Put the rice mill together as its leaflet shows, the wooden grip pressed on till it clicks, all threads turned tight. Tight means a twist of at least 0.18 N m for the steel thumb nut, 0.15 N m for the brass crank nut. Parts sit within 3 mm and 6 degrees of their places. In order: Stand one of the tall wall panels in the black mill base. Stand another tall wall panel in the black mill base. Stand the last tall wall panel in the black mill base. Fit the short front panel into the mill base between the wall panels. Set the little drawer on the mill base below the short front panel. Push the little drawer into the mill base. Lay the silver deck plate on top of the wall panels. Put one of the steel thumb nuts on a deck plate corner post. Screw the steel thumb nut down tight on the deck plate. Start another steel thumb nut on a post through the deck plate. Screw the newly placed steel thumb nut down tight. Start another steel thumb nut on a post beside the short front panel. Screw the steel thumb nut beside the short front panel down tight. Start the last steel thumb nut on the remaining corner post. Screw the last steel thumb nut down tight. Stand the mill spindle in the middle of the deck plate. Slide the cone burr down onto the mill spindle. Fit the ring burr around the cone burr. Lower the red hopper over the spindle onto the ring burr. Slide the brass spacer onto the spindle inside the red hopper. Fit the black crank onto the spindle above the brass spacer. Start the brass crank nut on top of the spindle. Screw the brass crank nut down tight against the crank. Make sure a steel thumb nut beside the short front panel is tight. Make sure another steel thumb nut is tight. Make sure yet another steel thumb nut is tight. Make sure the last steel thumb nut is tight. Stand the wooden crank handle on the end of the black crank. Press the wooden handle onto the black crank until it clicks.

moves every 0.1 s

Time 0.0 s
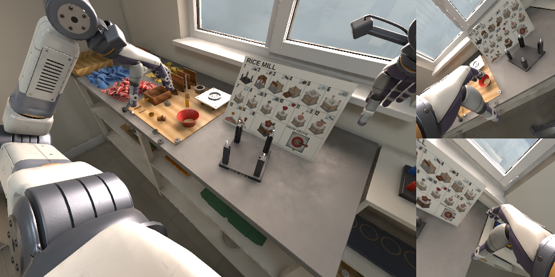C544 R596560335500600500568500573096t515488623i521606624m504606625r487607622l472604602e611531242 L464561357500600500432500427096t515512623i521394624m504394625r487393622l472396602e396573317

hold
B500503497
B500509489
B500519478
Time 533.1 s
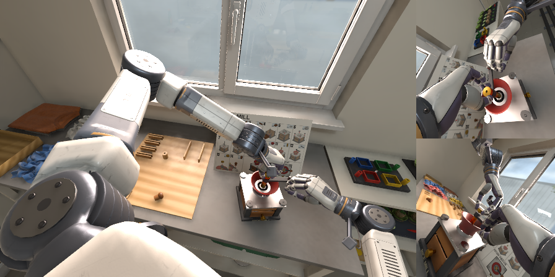C544 R574642330448570549449428548002t515538624i521555626m504555626r488556622l473558609e585623223 L555634341499600500403499477017t515469624i524438625m506437625r491460558l479460553e460547354

L501500501499526499500t500488497i499507498m500506498
L500500501500522500500i499506498r499499499l500499499e512479497
L500500501500521500500t500487496l500499499e506492499
L501500501500522500500t500488496r499499499e496512502
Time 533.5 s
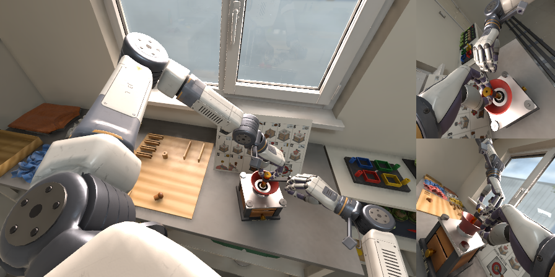C544 R574642330448570549449428548002t515538624i521555626m504555626r488556622l473558609e585623223 L555634342500600500400500508018t515470624i524438625m506437625r490458557l478458551e463540353

L500500500500524500500
L499500500500528500500
L499500500500531500500t500487496r500499500
L500499500499532500500t501485496i498507498m500507497
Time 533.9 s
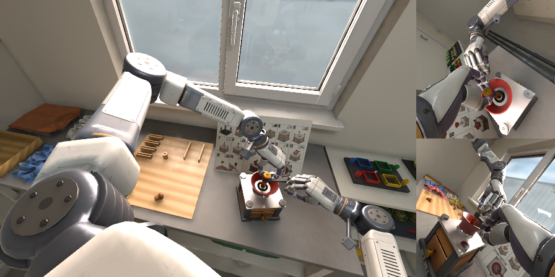C544 R574643330448570549449428548002t515538624i521555626m504555626r488556622l473558609e585623223 L555635342499600500409499541018t515470624i524438625m506436625r490458556l478458551e461552354

L501499500500540500500e516523500
L501500499500551500500
L501500499500560499500t500486496e546517497
L501500499499562500500
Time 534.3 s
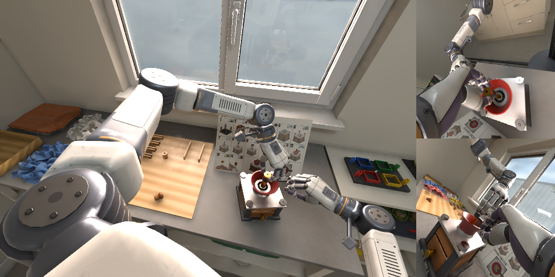C544 R574642330448570549449428548002t515538624i521555626m504555626r488556622l473558609e585623223 L555634342500600500450500586018t515470624i523437625m506436625r490457556l478458551e471559354

L501499500500563500500e560507490
L501499500500563500500t500487496i499507498m500506497
L501500500501563500500e556498483
L500500499501563501500t500488496
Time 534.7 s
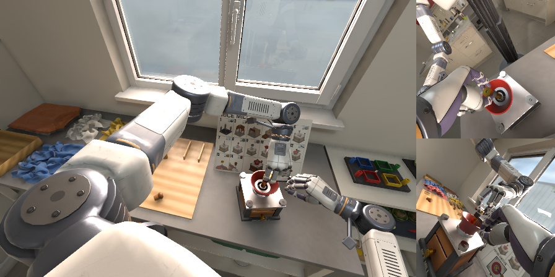C544 R574642330448570549449428548002t515538624i521555626m504555626r488556622l473558609e585623223 L555634341501600499529501596018t515470624i524437625m507436625r490457556l478458551e491562349

L500499500502562501500t500487496
L499499500501561501500e533493485
L500499501501545501500t500485496m499507498
L500499501501523501500t500485495
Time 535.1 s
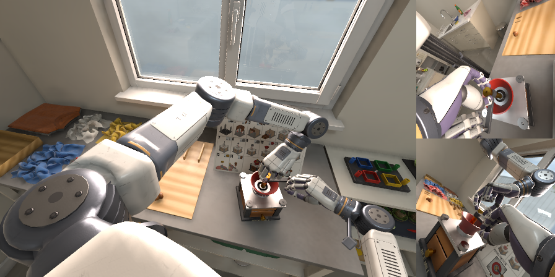C544 R574642330448570549449428548002t515538624i521555626m504555626r488556622l473558609e585623223 L555634341500600499587500550018t515470624i524438625m506436625r490457556l478458551e504560344

hold
Lt500486496m500507497
hold
Lt500488496i499506498m500506497
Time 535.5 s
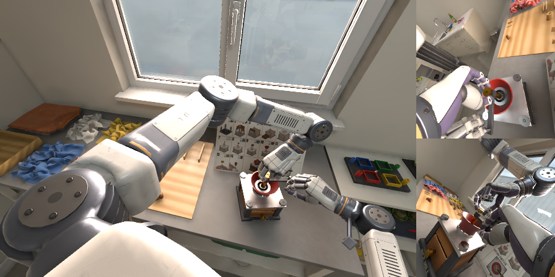C544 R574642330448570549449428548002t515538624i521555626m504555626r488556622l473558609e585623223 L555634341500600500589501545018t514470624i524437625m506437625r490457556l478458551e505559343

hold
hold
Lt500486496i499507498m500507498
Lt500483495i499508498m500508497
hold
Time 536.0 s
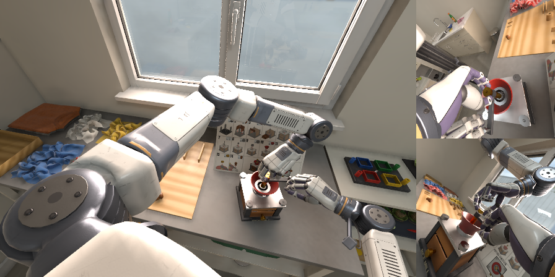C544 R574642330448570549449428548002t515538624i521555626m504555626r488556622l473558609e585623223 L555634342499600500589500545017t514470624i524438625m506437625r490457556l478458551e505559343

Lt500482494i499509497m500509496
Lt500484495m500508497
L500499500t500490498i499505499m500505499
L500499500500499499500t500498500i499500500m500501500
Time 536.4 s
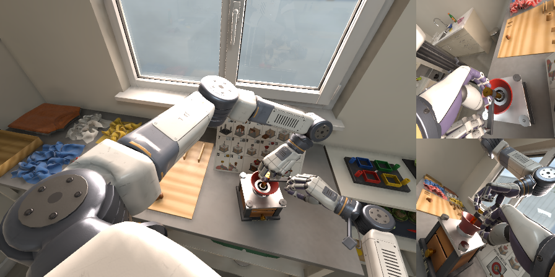C544 R574642330448570549449428548002t515538624i521555626m504555626r488556622l473558609e585623223 L555634342499600500589501545018t514470624i524438625m506436625r490457556l478458551e505559343

L500499500500491499500t500501500i500498500m500498500
L500499500500472500500t500503500i500496500m500496500e489501505
L500500500500454500500t501504500i500495500m500496500
L499500501500444500500m500497500
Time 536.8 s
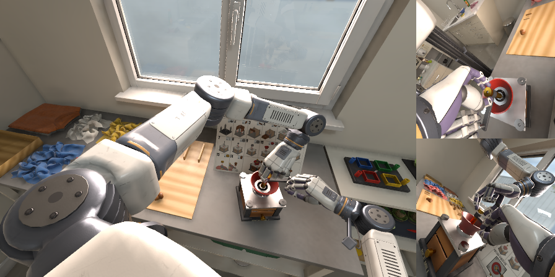C544 R574642331448570549449428547002t515538624i521555626m504555626r488556622l473558609e585623223 L556634342500600500577500564023t514472624i524435625m506433625r490457556l478458551e501560345

L499501501500443500500i500497500r500501502l500501502e461505516
L499500501500443500500r500503503
L499500500500443499500r500502506l501502505e452498516
L499500499500443499500r500501504l500501503
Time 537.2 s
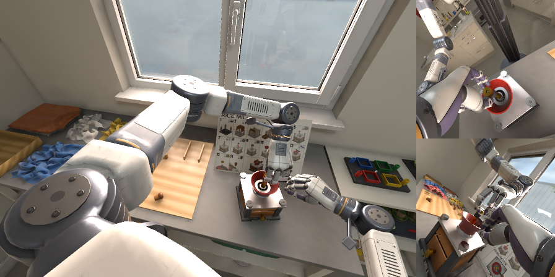C544 R574643330448570549449428548002t515538624i521555626m504555626r488556622l473558609e585623223 L556634342499600501503499600029t514475624i524431625m506431625r490460560l478459554e486562351

L499499499500443499500r500500503e447493511
L499499500500443499500r500500502l501502503
L499500500500445499500r500500502e453486504
L500500499500450499500r500500502l501501503
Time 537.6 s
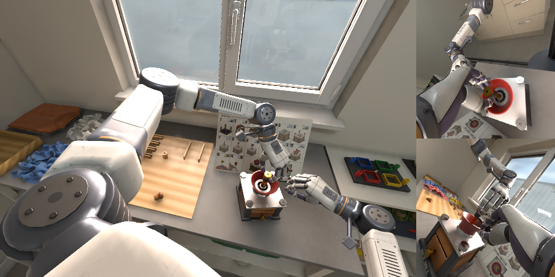C544 R574642330448570549449428548002t515538624i521555626m504555626r488556622l473558609e585623223 L555634342499600501434499575029t514475624i524431625m506431625r490460563l479462558e467558354

Re499498501 L500500499500455499500r500500502e477475500
L500500499500462499500r500500502
L500499500500468499500
L500500499500474500500
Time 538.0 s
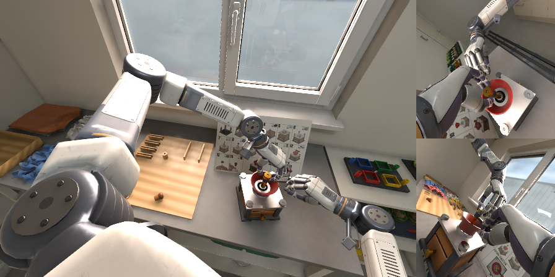C544 R574643330448570549449428547002t515538624i521555626m504555626r488556622l473558609e584623223 L555634342500600500405500532029t514475624i524431625m506431625r490460566l479461559e461549354

L500500499500476500500e506476498
L500500499500477500500e501490499
L500500499500475500500
L500500500500472500500
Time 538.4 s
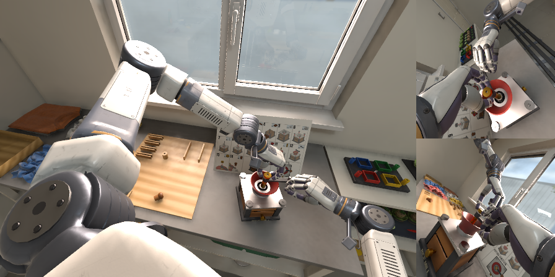C544 R574643330448570549449428547002t515538624i521555626m504555626r488556622l473558609e584623223 L555634341499600500400499502029t514475624i524431625m506431625r490460566l479461559e461544354

L500500501500469500500
L500500501500467500500
L501499501500459499500e507522501
L501499500501450499500
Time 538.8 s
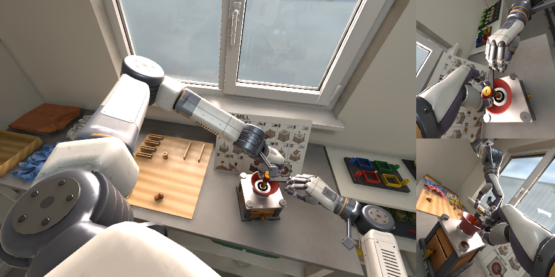C544 R574643330448570549449428548002t515538624i521555626m504555626r488556622l473558609e585623223 L555634341499600500409499459029t514475624i524431625m506431625r490460566l479461559e460552354

L502499500501445499500e533517500
L501500500500442500500
L501501500500443500500e549513495
L501501500500442501500
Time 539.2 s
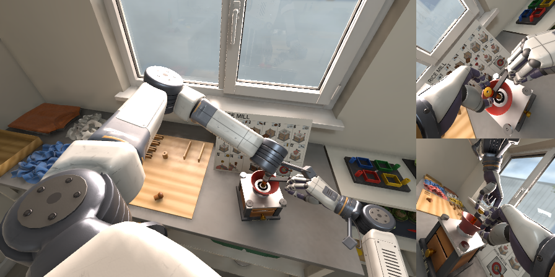C544 R574642330448570549449428548002t515538624i521555626m504555626r488556622l473558609e585623223 L555633342501600500460500408029t514475624i524431625m506431625r490460566l479461559e473559354

L501500499500442501500e550515489
L500501498500446501500
L500500498500464501500
L500501499500483501500
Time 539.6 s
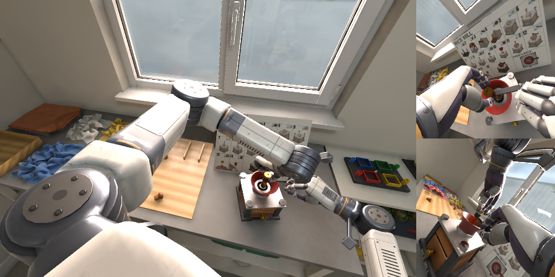C544 R574643330448570549449428548002t515538624i521555626m504555626r488556622l473558609e584623223 L555634341501600500526500403029t514475624i524431625m506431625r490460566l479461559e489565350

hold
hold
L499500500
hold
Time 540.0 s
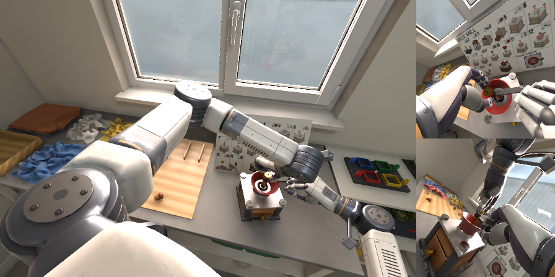C544 R574642330448570549449428548002t515538624i521555626m504555626r488556622l473558609e585623223 L555634341500600500530500404029t514475624i524431625m506431625r490460566l479461559e490565349

Lt501495500i500505500m500505500
L500500500500501500500
L500500500500502500500t500495500i500505500m500505500
L500500500500503500500t501490498i499505499m500505498r500500499l500499500
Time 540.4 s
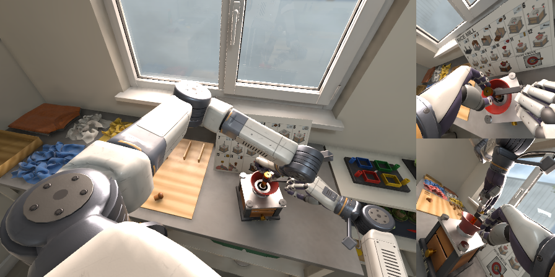C544 R574643330448570549449428548002t515538624i521555626m504555626r488556622l473558609e585623223 L555634341500600500528500404021t515471625i524435626m506435626r490460566l479461559e489565350

L500500500500506500500t502479493i498510497m499509496r500500497l500499498
L500500501500524500500t503473489i498513495m499512494l501500497e484490506
L500500501500545500500t502479492i498511496m499510496r500500497l501499497
L499500501500559500500t501480493i498512496r500500497l501499498e454480512
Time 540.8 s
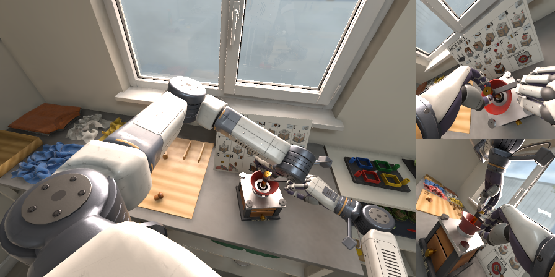C544 R574642330448570549449428548002t515538624i521555626m504555626r488556622l473558609e584623223 L555634342500600500500500400017t515468624i524436625m505437624r490460563l479461556e483562352

L499499500500562500500t501484495i498510497m500508497r500500497l500500498
L500500500500561500500t500488497i499509498m501506498r500500497l500500498e448482507
L501500500499561500500t501487496r500499497l500500498
Re500500500 L501500500499558500500t501486495r500499497l500499498e462482501
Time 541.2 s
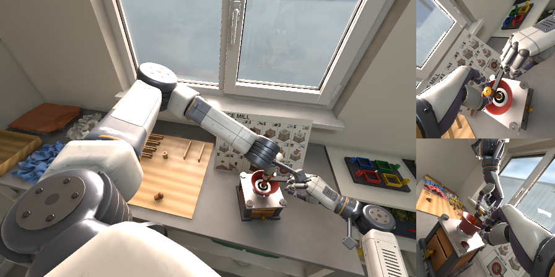C544 R574642330448570549449428548002t515538624i521555626m504555626r488556622l473558609e585623223 L555633342499600500427500432017t515469624i524436625m506438625r490460559l479460554e465555354

L500500499499553500500m500505498l500499498e479476499
L500500499500545500500t500488497i499507498m500504499r500499498l500499498e493469499
L501500500500534499500
L501500500500526499500t500491498i499506498m500503499r500499499l500499499
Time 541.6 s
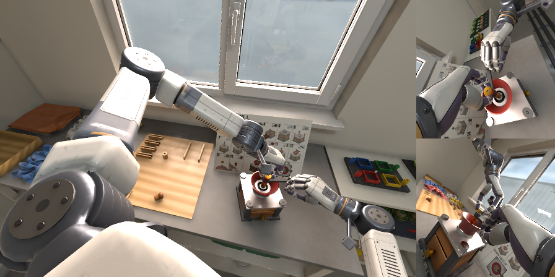C544 R574643330448570549449428547002t515538624i521555626m504555626r488556622l473558609e585623223 L555634342499600500401499486017t515469624i524436626m506438625r490459557l478459551e461546354

L500500500499522500500t500493498i499505498m500502499r499498499
L500500501500521500500t500494498i499504499
Rr499500500 L501500501500521500500m500501499r500499501l501500501e502502500
L501500500500523500500t500492498i499505499m500502499r500500501e489527503
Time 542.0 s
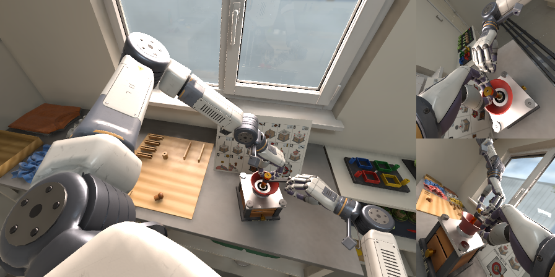C544 R574643330448570549449428547002t515538624i521555626m504555626r488556622l473558609e584623223 L555634342500600501401500513018t515470624i524436625m506437625r490457556l478458551e464540354

L500500500500528500500t500490498i499507498m500503499
L499500500500532500500t501489497r500500499l500500499
Rr501500500 L499500500500534500500m500504499
L500500499499541500500m500503499
